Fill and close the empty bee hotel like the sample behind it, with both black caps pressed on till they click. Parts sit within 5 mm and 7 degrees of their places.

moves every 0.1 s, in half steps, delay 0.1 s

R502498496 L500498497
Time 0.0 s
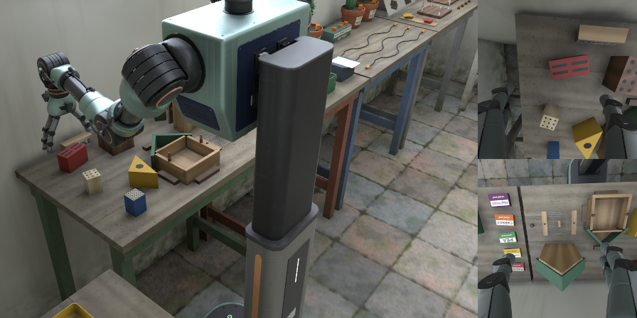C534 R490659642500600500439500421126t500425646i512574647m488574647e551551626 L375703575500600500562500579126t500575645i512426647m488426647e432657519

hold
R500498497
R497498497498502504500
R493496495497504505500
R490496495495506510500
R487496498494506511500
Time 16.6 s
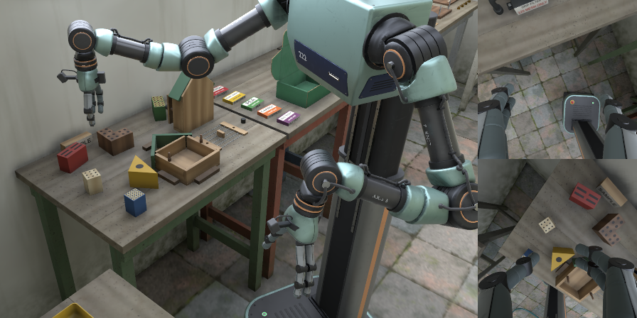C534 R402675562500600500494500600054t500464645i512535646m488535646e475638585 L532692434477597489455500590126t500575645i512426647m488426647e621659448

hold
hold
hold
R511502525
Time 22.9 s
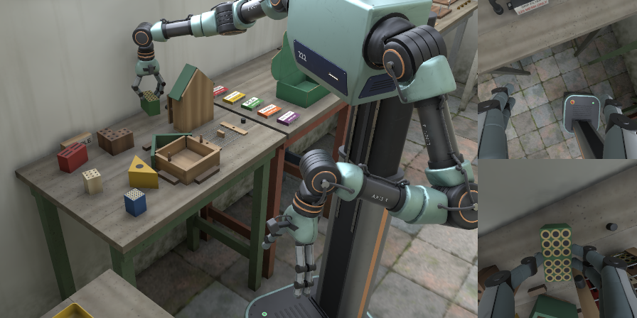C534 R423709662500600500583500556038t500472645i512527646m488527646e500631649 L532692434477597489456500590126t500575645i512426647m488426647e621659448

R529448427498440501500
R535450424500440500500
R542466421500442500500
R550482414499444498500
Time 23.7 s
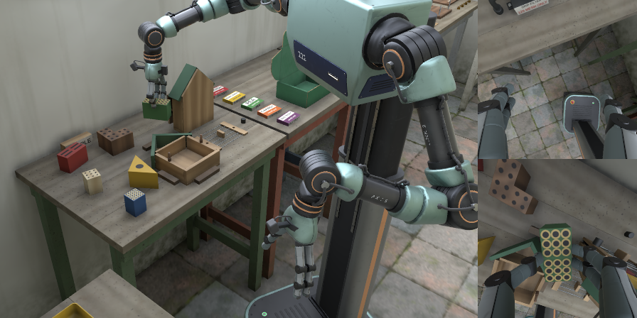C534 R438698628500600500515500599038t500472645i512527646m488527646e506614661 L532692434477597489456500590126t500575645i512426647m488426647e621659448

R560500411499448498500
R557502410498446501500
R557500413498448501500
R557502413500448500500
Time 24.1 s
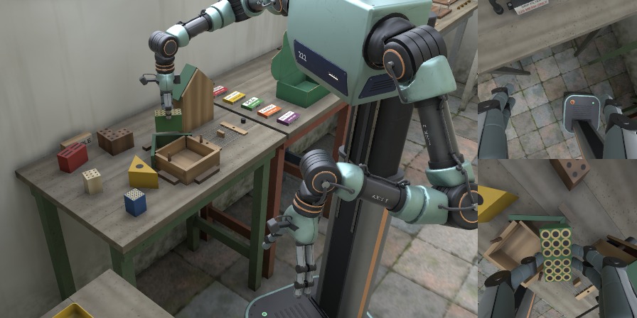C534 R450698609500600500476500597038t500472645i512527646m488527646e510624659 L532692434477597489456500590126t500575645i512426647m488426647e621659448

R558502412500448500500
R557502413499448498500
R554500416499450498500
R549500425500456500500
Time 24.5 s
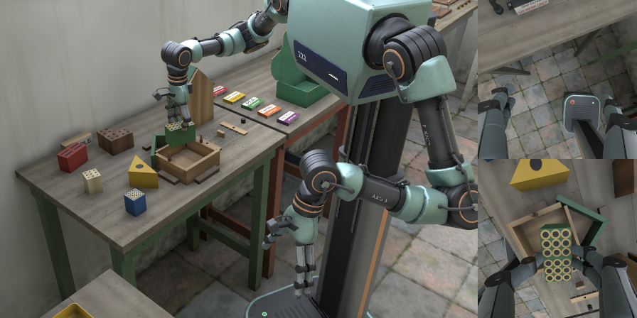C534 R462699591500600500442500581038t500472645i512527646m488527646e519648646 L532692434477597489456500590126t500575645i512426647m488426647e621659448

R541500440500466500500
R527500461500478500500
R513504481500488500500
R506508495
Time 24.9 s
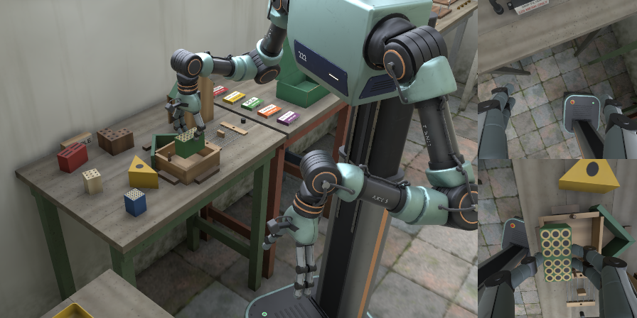C534 R469700578500600500424500565038t500472645i512527646m488527646e527664628 L532692434477597489456500590126t500575645i512426647m488426647e621659448

R503508503
hold
R501500502
hold
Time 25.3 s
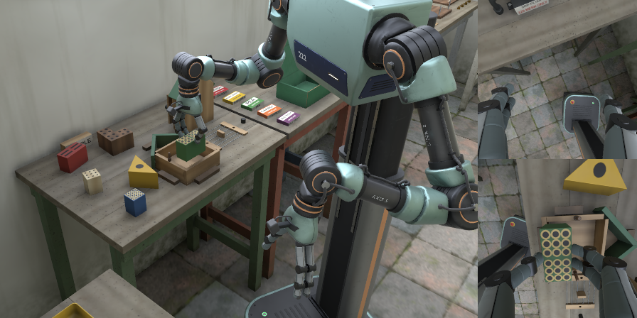C534 R470701578500600500422500563038t500472645i512527646m488527646e529665626 L532692434477597489456500590126t500575645i512426647m488426647e621659448

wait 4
R503500503
hold
hold
R501498502
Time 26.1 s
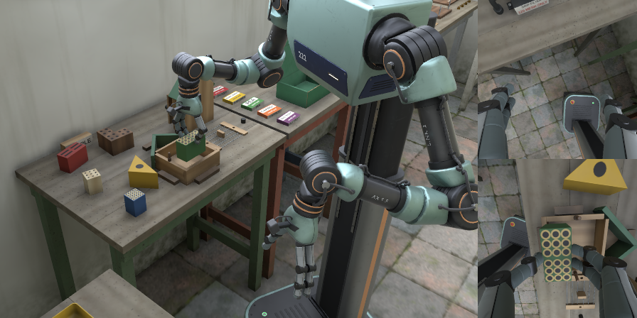C534 R470701578500600500422500563038t500472645i512527646m488527646e529665627 L532692434477597489456500590126t500575645i512426647m488426647e621659448

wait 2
R500502503501500502500
R501508504503500503500
R503518503
R501526502
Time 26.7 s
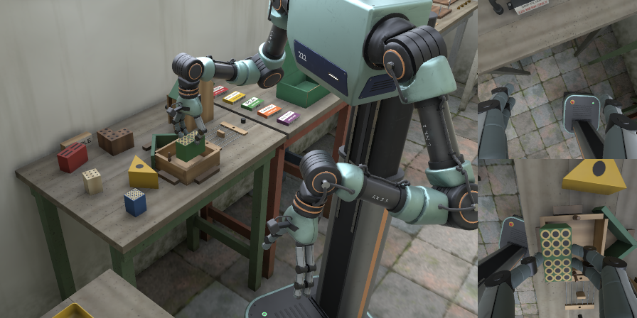C534 R470702578499600501422499563038t500472645i512527646m488527646e530665626 L532692434477597489456500590126t500575645i512426647m488426647e621659448

R501534502
R501538502
R503540500
R503540497
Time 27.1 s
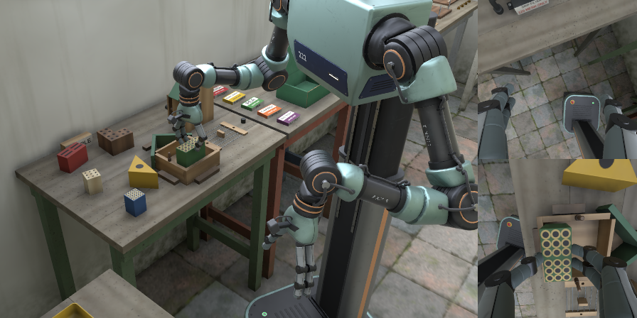C534 R470709578499600501422499563038t500472645i512527646m488527646e533667624 L532692434477597489456500590126t500575645i512426647m488426647e621659448

R503534497
R502526496
R502516499
R502508499
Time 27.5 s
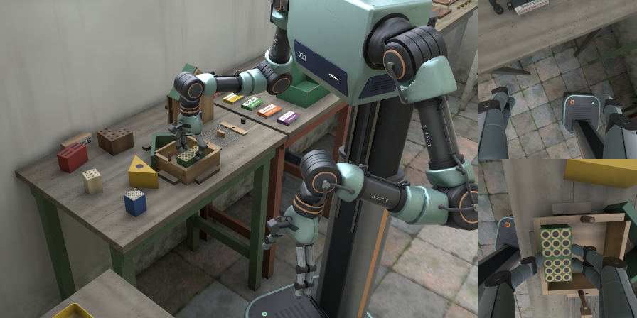C534 R470717578499600501422499563038t500472645i512527646m488527646e536668621 L532692434477597489456500590126t500575645i512426647m488426647e621659448

R501502502
R501500502
hold
hold
Rt500515496i500488497m500488497
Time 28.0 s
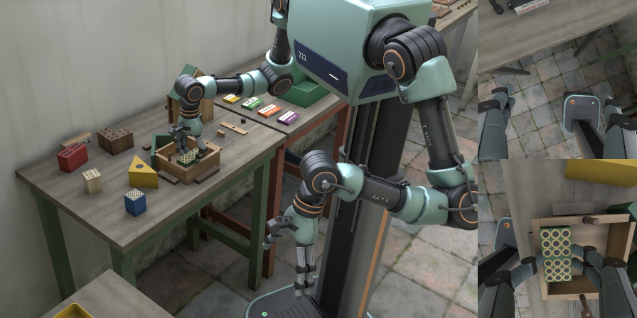C534 R470718578499600501422499563038t500472645i512527646m488527646e537669620 L532692434477597489456500590126t500575645i512426647m488426647e621659448

R501496502t500505499i500496499m500496499
Rt500499500i500501500m500501500
R501492502t500498500i500502500m500502500
R501474502499500498500t500497500i500503500m500503500
R497454500497498497500t500500499i500501500m500501500
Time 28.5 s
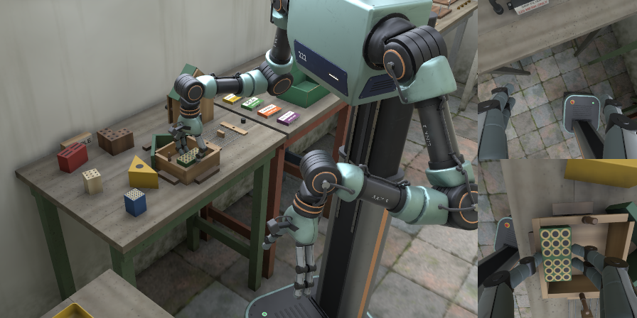C534 R470718578499600501422499563043t500469645i512529646m488529646e537668620 L532692434477597489456500590126t500575645i512426647m488426647e621659448

R481438487499488498500t500495500i500505500m500505500
R462436475499474498500i500505500m500505500
R445448461500454500500i500505500m500505500
R435470453500438500500
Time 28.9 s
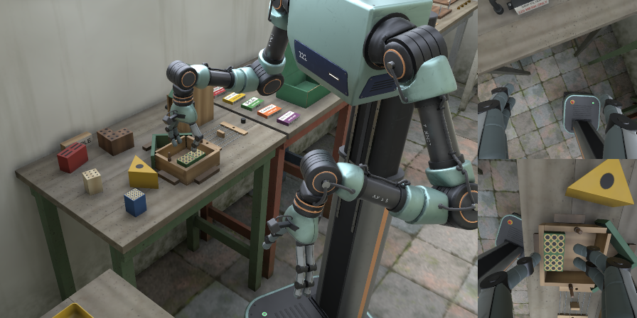C534 R464705574500600500415500552051t500465645i512533646m488533646e529668619 L532692434477597489456500590126t500575645i512426647m488426647e621659448

R431486446500430500500
R434492446500428500500t500499500
R437494440498426501500
R443494435498426501500
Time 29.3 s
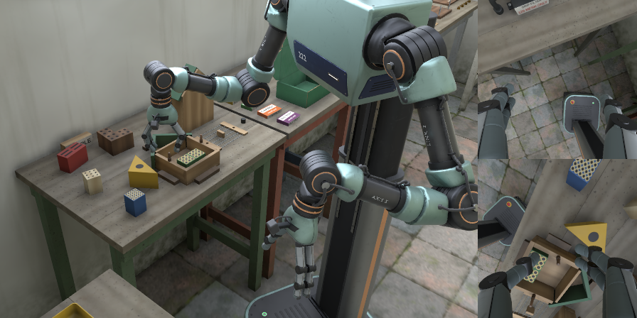C534 R450703563501600500400501504054t500464645i512535646m488535646e517669601 L532692434477597489456500590126t500575645i512426647m488426647e621659448

R452494430500428500500
R458494425500426500500
R464496420498426501500
R469498418498430501500
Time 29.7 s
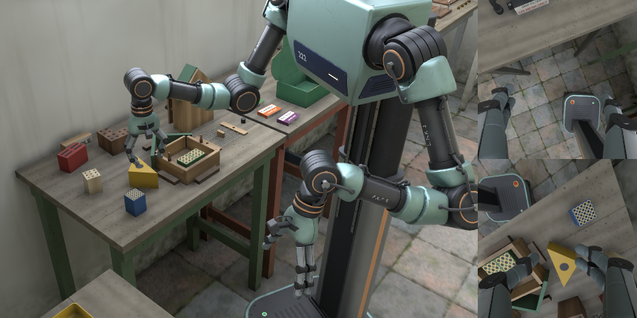C534 R440702548501600500411501454054t500464645i512535646m488535646e508666583 L532692434477597489456500590126t500575645i512426647m488426647e621659448

R472510419498442501500
R475524426500456503500
R485536449500474503500
R495538476498490501500
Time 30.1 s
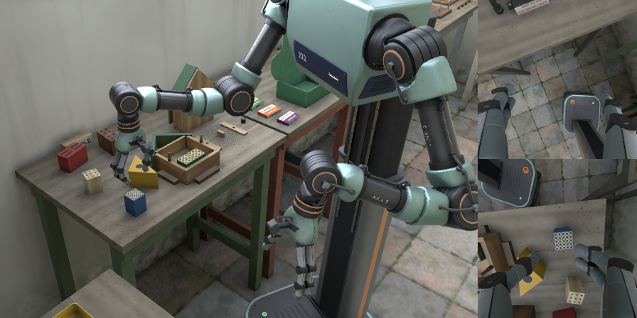C534 R434706531501600501435501424054t500464645i512535646m488535646e503660569 L532692434477597489456500590126t500575645i512426647m488426647e621659448

R499526496
hold
R501500504
hold
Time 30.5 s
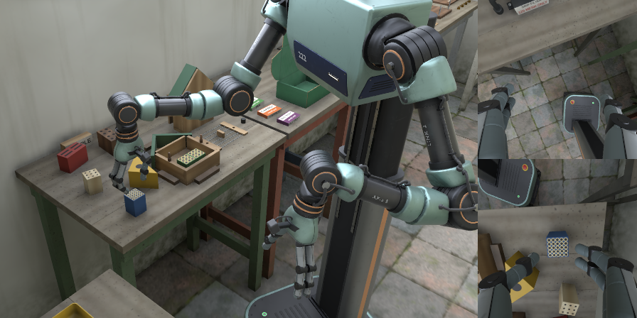C534 R433710529501600500436500423054t500464645i512535646m488535646e503659566 L532692434477597489456500590126t500575645i512426647m488426647e621659448

hold
hold
R501512502
R501524504
R501534504
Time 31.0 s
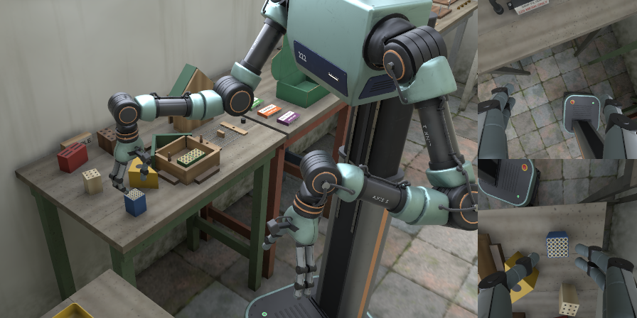C534 R433711529500600500436500423054t500464645i512535646m488535646e503659567 L532692434477597489456500590126t500575645i512426647m488426647e621659448

R501534504
R501530502
R501524502t500504500i500496500m500496500 L501498502
R501514502t500510500i500495500m500495500
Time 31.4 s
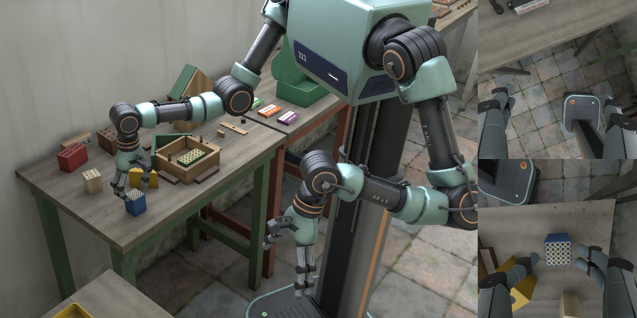C534 R433718530501600500436501423054t500464645i512535646m488535646e503660567 L532692434477597489456500590126t500575645i512426647m488426647e621659448

R503508503t500505500
Rt500505500i500495500m500495500
Rt500503500i500495500m500495500
hold
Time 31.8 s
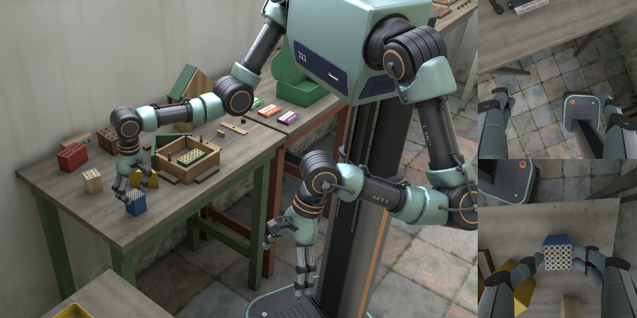C534 R433721530501600500436500423043t500470645i512530646m488530646e503660567 L532692434477597489456500590126t500575645i512426647m488426647e621659448

Rt500511497i500492498m500492498
Rt500523492i500484495m500484495
Rt500529488i500479493m500479493
R501494502t500526490i500481494m500481494
R501476502t500525491
R501454504501498502500t500524492i500481495m500481495
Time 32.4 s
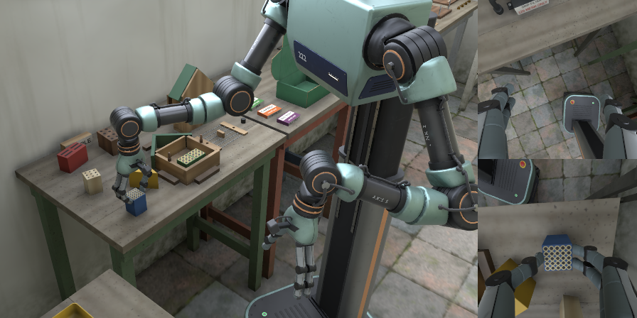C534 R433721530501600500436500423038t500473645i512528646m488528646e503660567 L532692434477597489456500590126t500575645i512426647m488426647e621659448

R501430510501494502500
R499420520500488500500t500523492i500482495m500482495
R490428549499478498500
R483446578500466500500t500522492i500483495m500483495
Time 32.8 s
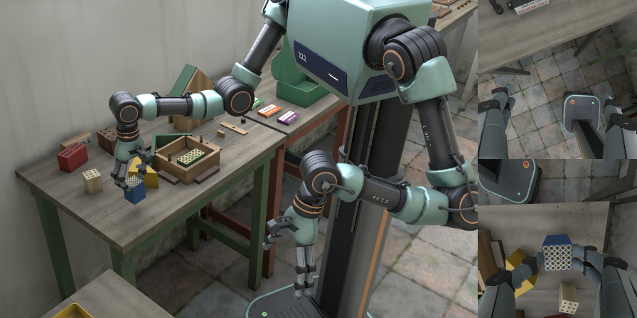C534 R433708531500600501439500420038t500473645i512528646m488528646e503660568 L532692433477597489456500590126t500575645i512426647m488426647e621659448

R478468599500456500500t500521493
R477482605500450500500
R477492605499448498500
R480496605500448500500
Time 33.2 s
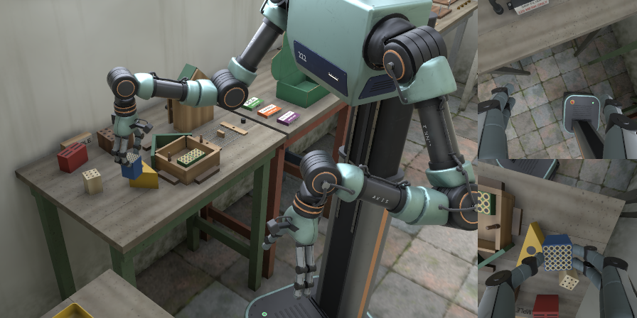C534 R429700549499600500465500406038t500473645i512528646m488528646e499661582 L532692434477597489456500590126t500575645i512426647m488426647e621659448

R490498604500448500500
R507500605500448500500m500483496
R530498596500448500500i500483496
R554498586500448500500
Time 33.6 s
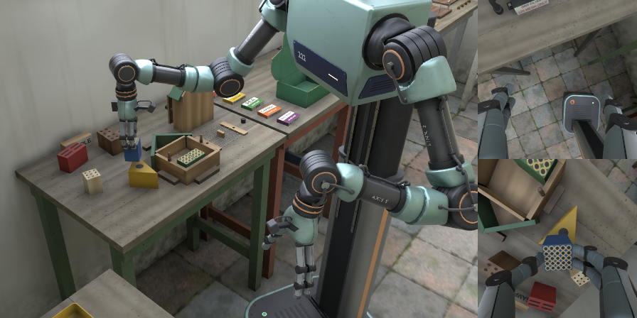C534 R426700571500600500503500400038t500473645i512528646m488528646e498660602 L532692434477597489456500590126t500575645i512426647m488426647e621659448

R575498570500448500500
R590498557500448500500
R596498541500448500500t500520494i500484496m500484496
R603498530502448499500
